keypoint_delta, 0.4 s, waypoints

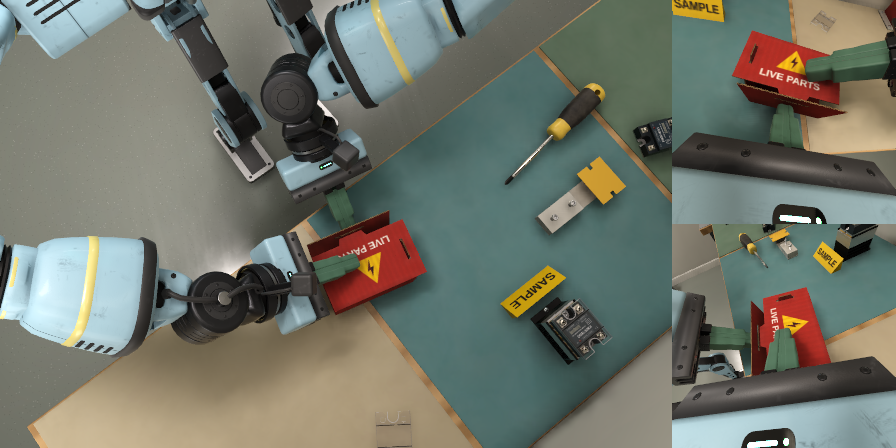R 12 818 114, 75 57 32, 39 0 -92, 0. L 13 851 173, 33 64 -69, -90 -1 -44, 0. Base. Camera 894, 0 98 20, 100 0 0

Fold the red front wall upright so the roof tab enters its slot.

R500505499498500504502500496 L505501496498499500498499500 B500500500
